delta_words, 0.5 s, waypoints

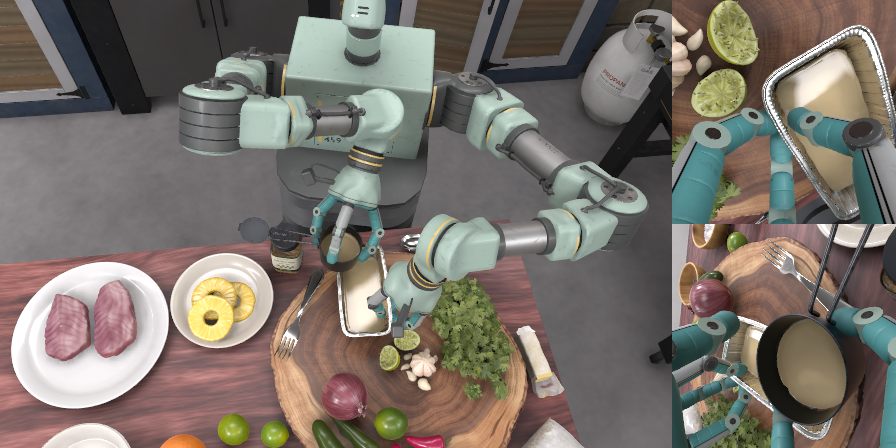R 22 866 462, -27 68 -68, 21 73 65, 77, tips 0 -45 146, 41 23 147, -42 22 147. L 113 918 367, -26 97 -3, -96 -26 -11, 6, tips 0 12 146, 7 -6 146, -9 -8 145. Camera 1019, 2 86 51, 100 -2 0

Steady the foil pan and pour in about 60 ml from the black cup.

R right 4 up 4 near 6 tipaway 10 ccw 12 tipleft 8 close 15t500500500i474496494m528496494 L right 0 tipaway 0 close 6t500495498i498504498m502504499
